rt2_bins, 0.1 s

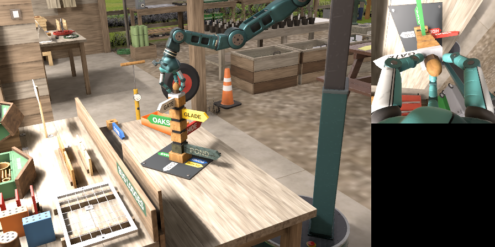R 575 305 379, -11 -19 -98, -71 -67 21, 46, tips 0 -32 153, 27 16 152, -26 15 152. Base. Camera -121 1880 892, 36 -86 -38, -93 -37 -5

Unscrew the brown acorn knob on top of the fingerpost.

0 128 128 128 128 128 128 175 128 128 128 128 128 128 128 128 128 128 128 128
